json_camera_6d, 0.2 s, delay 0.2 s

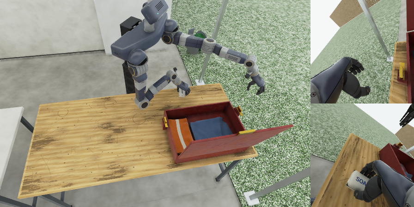R 232 -105 1577, -3 53 85, 100 9 -2, 49, tips 15 12 125, 22 76 125, 4 77 125, -12 77 122, -27 76 109. L 707 -90 1345, -2 61 79, -82 -46 33, 52, tips 15 -14 124, 21 -80 125, 4 -81 126, -12 -80 122, -28 -83 109. Base. Camera 1262, 3 -60 -80
{"right": {"position": [0.232, -0.105, 1.577], "rotation": [0.089, -0.841, 0.534, 0.996, 0.092, -0.021], "gripper": 0.049, "thumb": [0.015, 0.012, 0.125], "index": [0.022, 0.076, 0.125], "middle": [0.004, 0.077, 0.125], "ring": [-0.012, 0.077, 0.122], "little": [-0.027, 0.076, 0.109]}, "left": {"position": [0.707, -0.090, 1.345], "rotation": [-0.568, 0.646, -0.511, -0.823, -0.461, 0.332], "gripper": 0.052, "thumb": [0.015, -0.014, 0.124], "index": [0.021, -0.080, 0.125], "middle": [0.004, -0.081, 0.126], "ring": [-0.012, -0.080, 0.122], "little": [-0.028, -0.083, 0.109]}, "base": [0.000, 0.000, 0.000]}

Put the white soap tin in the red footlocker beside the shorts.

{"right": {"position": [0.243, -0.109, 1.521], "rotation": [0.229, -0.820, 0.524, 0.972, 0.219, -0.083], "gripper": 0.035, "thumb": [0.014, 0.040, 0.119], "index": [0.021, 0.062, 0.123], "middle": [0.004, 0.069, 0.123], "ring": [-0.012, 0.074, 0.121], "little": [-0.027, 0.074, 0.109]}, "left": {"position": [0.708, -0.089, 1.345], "rotation": [-0.568, 0.646, -0.510, -0.823, -0.462, 0.331], "gripper": 0.052, "thumb": [0.015, -0.013, 0.124], "index": [0.021, -0.080, 0.125], "middle": [0.004, -0.081, 0.125], "ring": [-0.012, -0.081, 0.122], "little": [-0.028, -0.083, 0.109]}, "base": [0.000, 0.000, 0.000]}
